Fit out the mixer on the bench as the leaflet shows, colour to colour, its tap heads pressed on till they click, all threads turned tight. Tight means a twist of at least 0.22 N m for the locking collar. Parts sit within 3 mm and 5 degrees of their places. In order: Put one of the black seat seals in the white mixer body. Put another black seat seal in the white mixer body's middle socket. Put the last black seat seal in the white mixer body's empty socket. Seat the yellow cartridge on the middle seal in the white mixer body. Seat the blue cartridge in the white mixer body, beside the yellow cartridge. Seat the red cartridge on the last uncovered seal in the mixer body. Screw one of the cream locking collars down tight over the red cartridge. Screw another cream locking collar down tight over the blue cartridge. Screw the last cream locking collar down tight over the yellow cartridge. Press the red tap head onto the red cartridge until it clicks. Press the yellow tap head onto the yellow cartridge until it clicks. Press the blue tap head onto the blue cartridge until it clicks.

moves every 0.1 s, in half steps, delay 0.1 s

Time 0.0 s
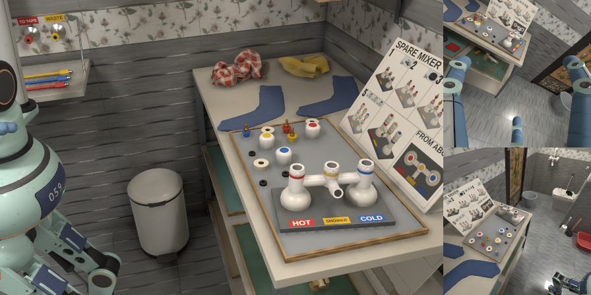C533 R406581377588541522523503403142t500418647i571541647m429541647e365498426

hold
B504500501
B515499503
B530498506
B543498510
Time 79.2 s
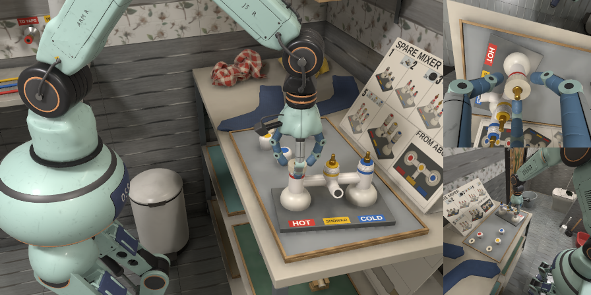C533 R532628425500600500502500600047t500468646i528516647m472516646e463515441

R500500500500390500500i499500500m501500500
R500500500500390500500t500505499i492496498m507496498
R500500500502396499500t500504500i496498500m504498500
R500500500502434499500t500504500i496498500m504498500
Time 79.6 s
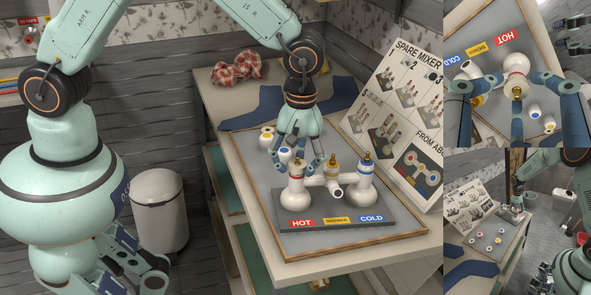C533 R532628425500600500428500569045t500469646i526515647m473515646e463515441

R500500500500478500500t500503501i497498501m498501501
R500500500500496500500t500504500i496498500
R500500500500506500500t500502500i496497500
R500500500500546500500t500506497i492495496m509495497
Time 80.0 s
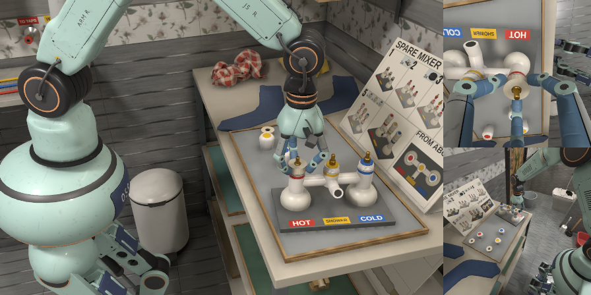C533 R532628425500600501411499545038t500473647i522513647m475514647e464515441

R500500500498588501500t500511496i486492493m516491494
R500500500498606501500t500514494i481491490m520489491
R501500502500610500500m518489492
R500500500500610500500t500515494i479490489m519488491
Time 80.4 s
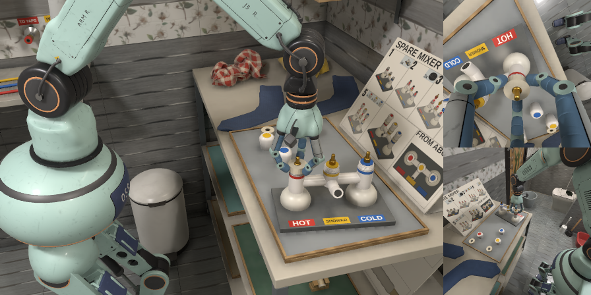C533 R532628425500600500446500584034t500475646i521511646m477514646e463515441

R500500500500612500500t500517493i476489487m520486489
R502500499500610500500t500517492i475489486m522485488
R502500499500610500500
R502500499498612501500m521485488
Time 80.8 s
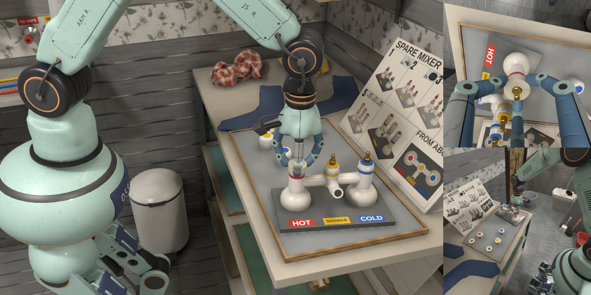C533 R532628425500600500526500597033t500476646i521511646m478514646e463515441

R502500499501612502500
R501500497500612500500
R501500497500610500500
R501500497500610500500
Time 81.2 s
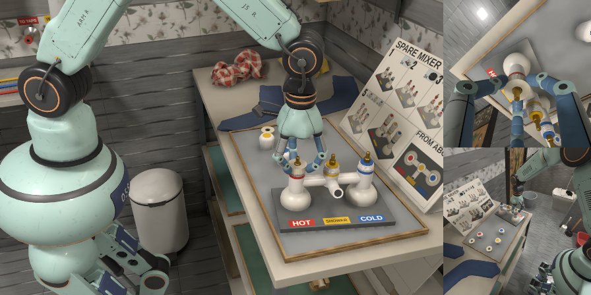C533 R532628425500600500589500545033t500476646i521511646m478514646e463515442

R501500497501612502500
R500500496499612503500
R500500496498610501500
R498500496500610500500i474490486m520484489
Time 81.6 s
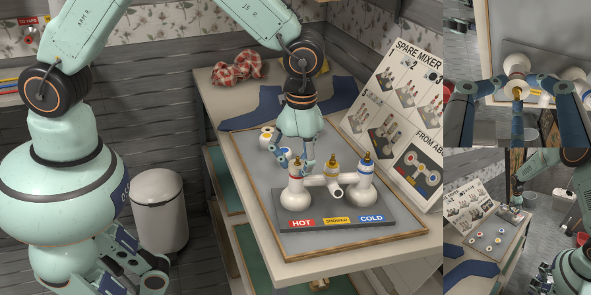C533 R532628425500600500593500464033t500476646i522511646m478514646e464515442

R498498496500612500500
R498500496500612500500
R496500497500610500500
R496498497501610502500
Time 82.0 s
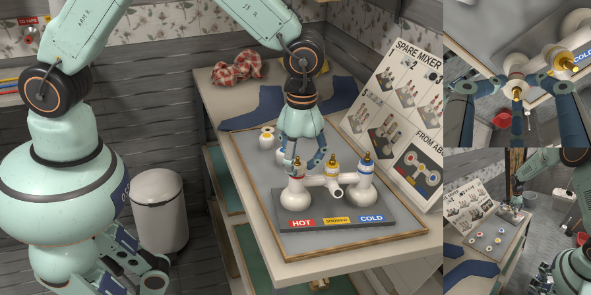C533 R532629425500600500536500407033t500475646i521511646m478513646e464515442

R496500497501610502500
R497500499498612501500
R496498500498610501500
R496500500501610502500
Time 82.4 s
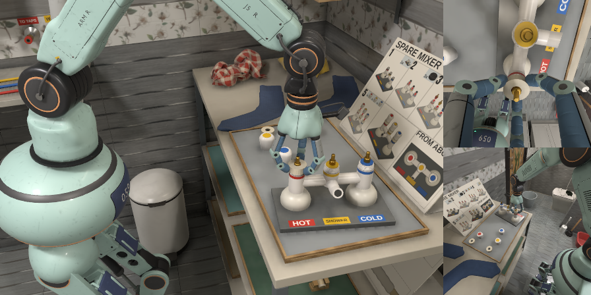C533 R532629425500600500456500410033t500475646i521511646m478512646e464515441

R497500499501610502500
R498498501500610500500i475491487
R498500501500604500500
R498500501500566500500
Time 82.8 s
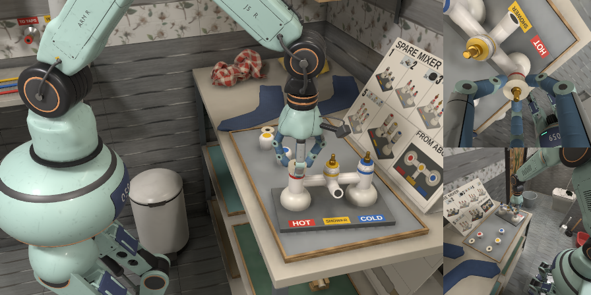C533 R532629425500600500402500481033t500475646i520511646m477512646e464515441

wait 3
Rt500509497i487495495m511492495
Rt500501500i499500500m501500500
Rt500498500i502501500m498501500
R499500503500490500500t500496500i503502500m497502500
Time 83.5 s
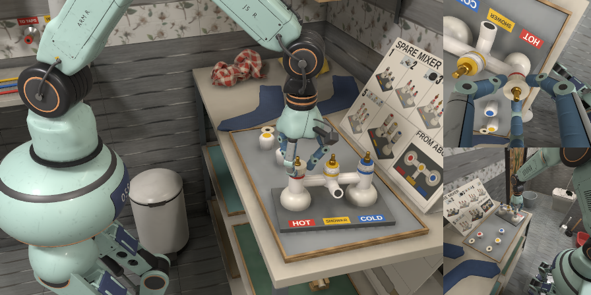C533 R532629425500600500400500501036t500474646i521512646m476513646e464515441

R499500503500452500500t500496500i503502500m497502500
R500500500500412500500i502502500m498501500
R500500500500392500500t500499500
R500500500500392500500t500499500i503502500m499501500
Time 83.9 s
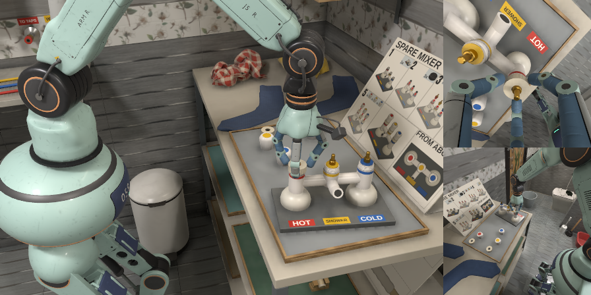C533 R532629425500600500406500466043t500470646i524514646m473515646e464515441

R500500500500392500500t500499500
R500500500500390500500
R500500500502390499500t500499500
R500500500502392499500
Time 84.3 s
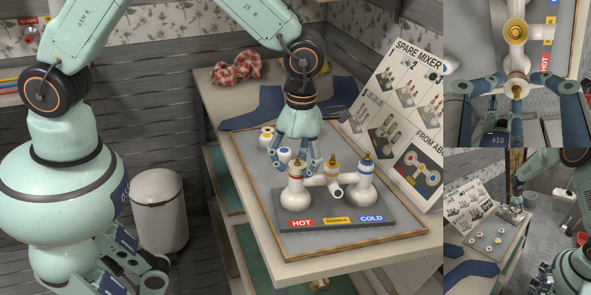C533 R532629425499600500461499408046t500469646i527515646m473515646e464515442

R500500500501390497500
R500500500499390498500
R500500500500390500500
R500500500500390500500
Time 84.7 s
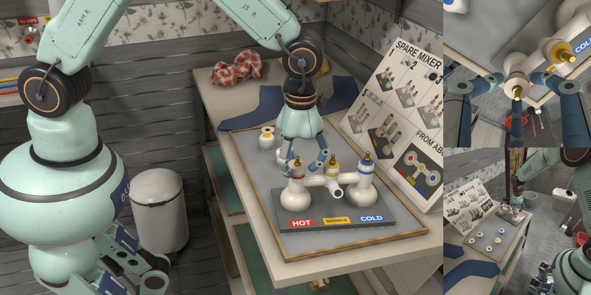C533 R532629425500600500541500409047t500469646i527515646m472515646e463515442

R500500500500390500500
R500500500500390500500
R500500500500390500500
R500500500500390500500
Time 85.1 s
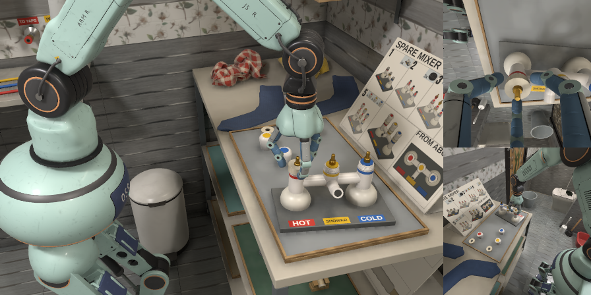C533 R532629425500600500595500469047t500468646i527515646m472515646e463515442

R500500500500392500500
R500500500500392500500
R500500500500390500500
R500500500502390499500
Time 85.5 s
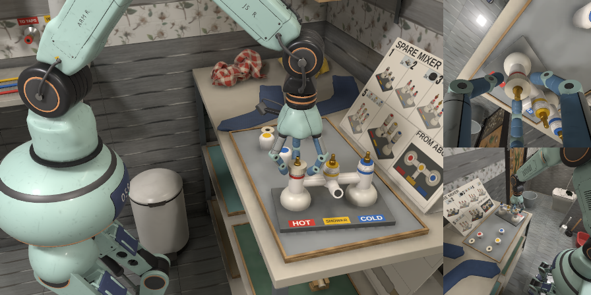C533 R532629425500600500582500557047t500468646i527515646m472515646e463515441

R500500500502390499500
R500500500500390500500
R500500500500390500500
R500500500499390498500
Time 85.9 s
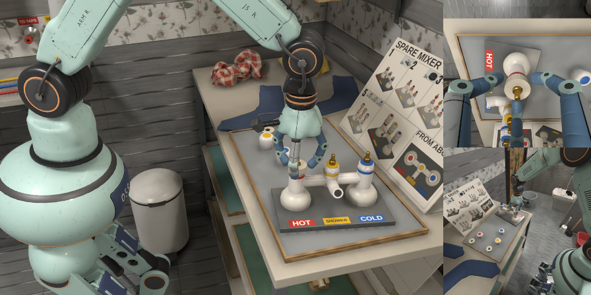C533 R532628425500600501523500597047t500468646i527515646m472515646e464515441

R500500500499390498500
R500500500500390500500i499500500m501500500
R500500500500390500500t500505499i493496498m507496498
R500500500500398500500t500504500i496498500m504498500
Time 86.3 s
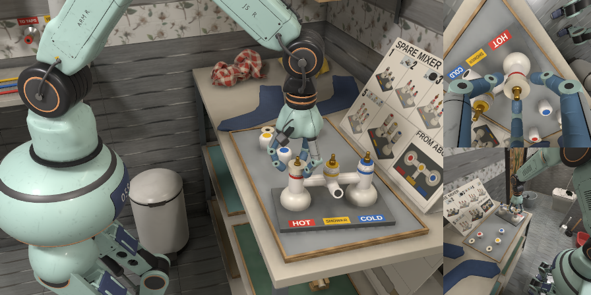C533 R532629425500600500443500582047t500468646i527516646m472516646e464515441

R500500500500436500500i496498500m504498500
R500500500500478500500t500503501i498499501m498501501
R500500500500496500500t500504501i497498501
R500500500500506500500t500502500i496498500
